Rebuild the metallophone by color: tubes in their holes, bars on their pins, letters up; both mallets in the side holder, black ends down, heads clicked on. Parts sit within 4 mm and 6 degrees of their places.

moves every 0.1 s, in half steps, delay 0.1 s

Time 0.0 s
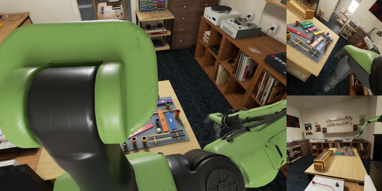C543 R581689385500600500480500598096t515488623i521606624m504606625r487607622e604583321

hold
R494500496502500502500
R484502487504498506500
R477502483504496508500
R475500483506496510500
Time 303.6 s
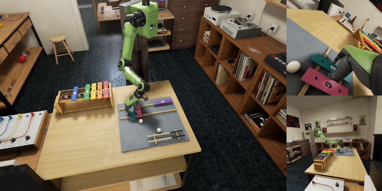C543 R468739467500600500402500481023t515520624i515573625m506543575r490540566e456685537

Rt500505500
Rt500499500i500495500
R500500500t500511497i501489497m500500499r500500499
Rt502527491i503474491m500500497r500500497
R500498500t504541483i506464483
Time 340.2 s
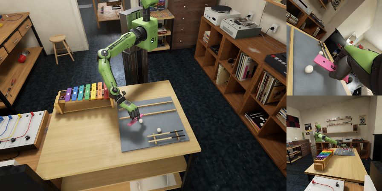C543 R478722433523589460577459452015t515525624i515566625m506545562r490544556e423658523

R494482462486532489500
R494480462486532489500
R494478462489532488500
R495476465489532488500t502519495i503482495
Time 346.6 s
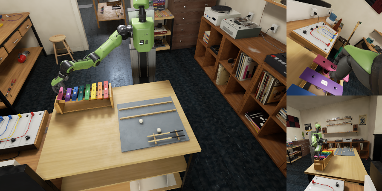C543 R340707488499600500401499484015t515525624i515566625m506545562r490544556e392683558

R500502498
R502508498500498500500t501520494i503481494
R502512498502496500500
R500516500
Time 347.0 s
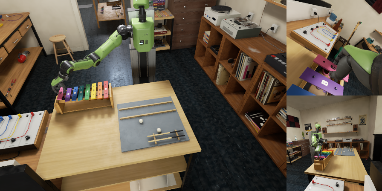C543 R340708488499600500401499483015t515525624i515566625m506545562r490544556e392683558

R500520500
R500522500500500500500
R502514500
hold
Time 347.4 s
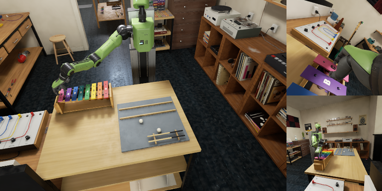C543 R340712488499600501402499482015t515525624i515566625m506545562r490544556e392685558

hold
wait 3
R500498502
hold
hold
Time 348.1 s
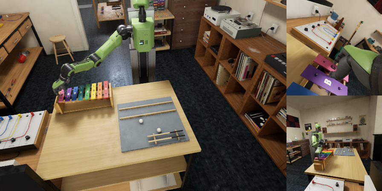C543 R340713488499600501402499482015t515525624i515566625m506545562r490544556e393685558

hold
Rt501510498i502490498
Rt501500500i500499500
Rt500498500i500501500
Rt500497500i500502500
Rt500497500i500503500
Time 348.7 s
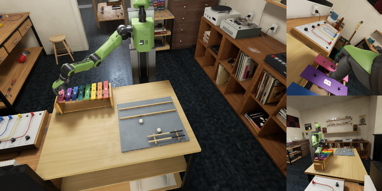C543 R340713488499600501402499482018t515524624i515568626m506545562r490544556e393685558

R500498500500500500500
Rt500497500
R502500500
R502494500t499497500
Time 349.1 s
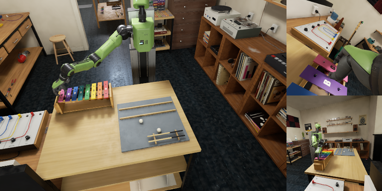C543 R340713488499600501402499482020t515522624i515571626m506545562r490544556e392685558

R502482502
R502466502t499496500
R500456500498498500500t500499500i500501499m500499502r500499502
R500462500t500502500m500499507r500498506
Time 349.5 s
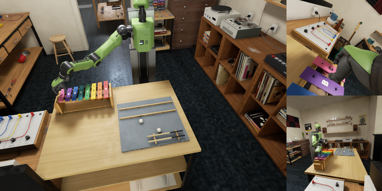C543 R340708488499600501402499482023t514519624i515571626m506545562r490544556e392684558

Ri500501500m500498508r500497506
R500496500m500499507r500498507
Rm500500505r500499505
Rm500500502
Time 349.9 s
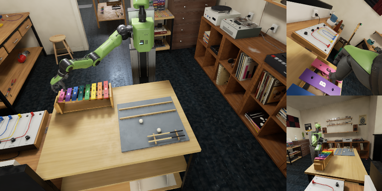C543 R340704488499600500402499481021t515522624i515572626m506543571r490540563e392682557

Rt500499500i500501500
Rt500492502i500509502
Rt500480502i500522501m500500501
Rt500471500i500528499m500500502r500500501
Rt501474497i501524496
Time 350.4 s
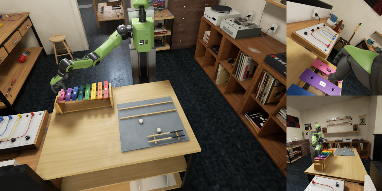C543 R340704488499600500402499481034t515514626i515582627m506543572r490540565e392682557

hold
hold
hold
hold
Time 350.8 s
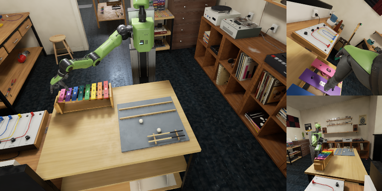C543 R340704488499600500402499481071t515489623i515606624m506543574r490540566e392682557

hold
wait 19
R520496480498492498500t500513502i500486502
R543494456494486498500t500516500i500482498
R561496439490480497500t499516497i499484496
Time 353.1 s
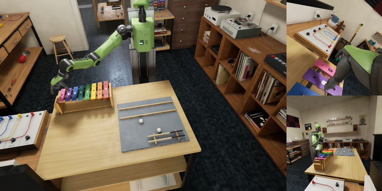C543 R342704485500600499403500478062t516494624i516598625m506543574r490540566e392682557

R573498430490476497500t500511492i500487486
R576504428490476497500t501512484i501488485
R578508425488476497500t501510486i502489488
R578512427488474497500t500512490i501490495
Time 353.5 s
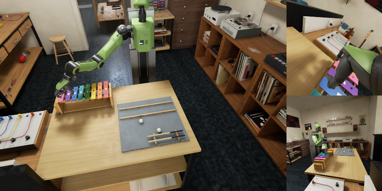C543 R358704470502600492408499461033t517512613i516578610m506543574r490540566e400684551

R579514429488474499500t500511496
R581518431488476499500t501510499i500495500
R583518431488476499500t501508499i500495500
R583518433488476499500t500501500i500498500
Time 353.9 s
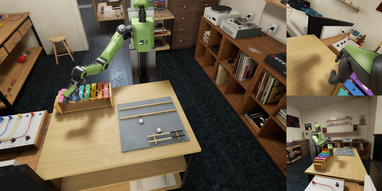C543 R375708455506599484416496445017t517525607i517570608m506543574r490540566e409686545

R583516435488476499500t500503498i502491497m500500498r500500498
R578514444490478501500t500499500i500498500m500501500r500499500
R567512454490482501500t501502500r500500501
R540506473494490500500t501506498i501495498m500501500r500500499
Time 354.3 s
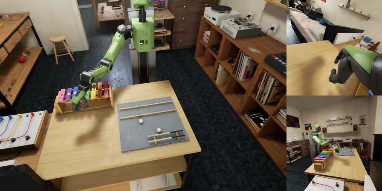C543 R392711442509597478427491432011t517527606i518564607m506543573r490540566e418687541

Rt500501500i500501500m500500501r500501500
hold
R500500500500500500500i499504502r500500501
Rt500499501
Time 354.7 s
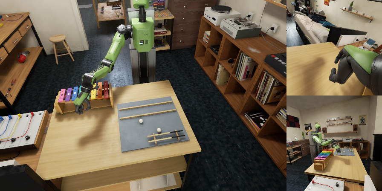C543 R395711440510597476429490430010t517529606i518565607m506544574r490541566e421687539

R502488500e500490500
R500472500e500474500
R500458500e500462500
R500456502e500460500
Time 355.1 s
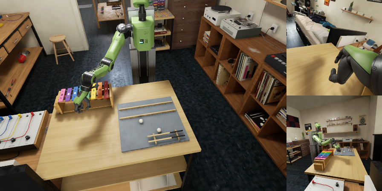C543 R395707440510597476429490430011t517528606i518566608m506544574r490540566e421684539

R500464502e500462502
R500478500e500474502
R500494500e500490502
hold
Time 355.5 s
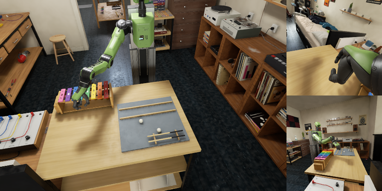C543 R395701440510597476429490430011t517528606i518566608m506544574r490540566e421676539

hold
hold
hold
B499500497
B497500490
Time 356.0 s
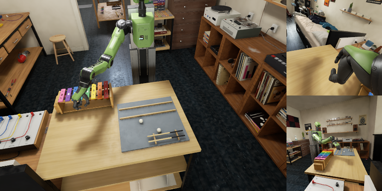C543 R395701440510597476429490430011t517528607i518566608m506544574r490540566e421676540

B493500478
R496498502 B489500466
B485501455
B482501446
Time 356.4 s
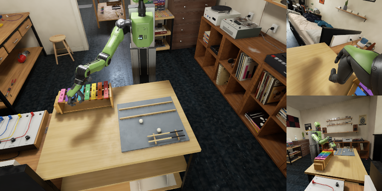C543 R381701451508597476424490436011t517528607i518566608m506544574r490540566e416676546

R500498502 B480501439
R500498502 B478501432
B476502426
R499500503 B474502422
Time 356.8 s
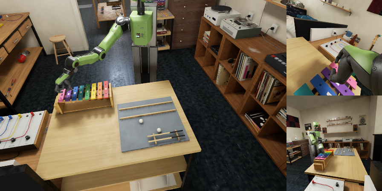C543 R348701485503597475413490451011t517528607i518566608m506544574r490540566e401676570

B474502422
B474502423
B475502424
B476502428
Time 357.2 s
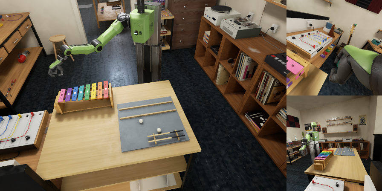C543 R318701534497597475404490473011t517528607i518566608m506544574r490540566e389676604

B478502433
B480501440
R502500499 B482501448
R503500497 B485501457
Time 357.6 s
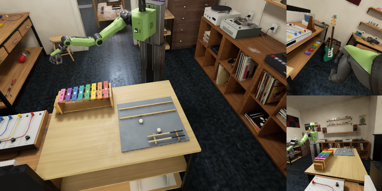C543 R302701579492597476401490492011t517528607i517566608m506544574r490540566e386676635

B490501468
R501500499 B494500479
R500502494 B497500490
B504500495
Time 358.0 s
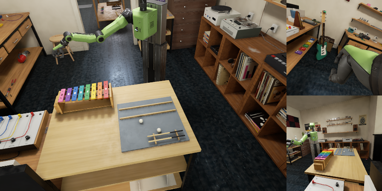C543 R298701600490597476400490501011t517528607i517566608m506544574r490540566e387676651

R501500498 B515500492
B528500484
B540499475
R494504498 B551499469
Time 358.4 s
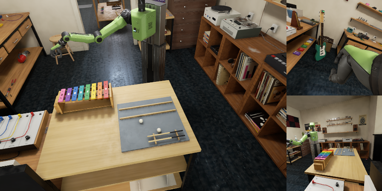C543 R292701599490597476401490504011t517528607i517566608m506544574r490540566e383676649

B558498466
B562498465
R499500502 B564498464
B564498465
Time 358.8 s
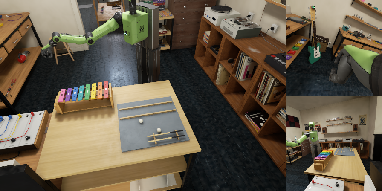C543 R268701602487597478401490514011t517528607i517566608m506544574r490540566e365676643

B561498466
B555498469
B546499474
B535499481
